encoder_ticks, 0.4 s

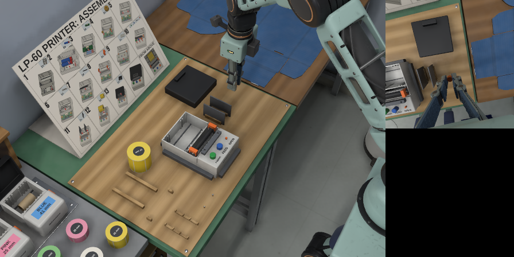R joints 10 45 -21 92 21 46 -43, 522 -233 82, 1 0 -100, 4 -100 1, 15. Torso joints 399. Base. Camera 120 628 1093, 32 -52 -79, -85 -53 0
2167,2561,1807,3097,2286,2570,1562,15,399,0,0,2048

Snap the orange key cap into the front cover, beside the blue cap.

2051,2463,1801,3264,2276,2506,1660,8,399,0,0,2048
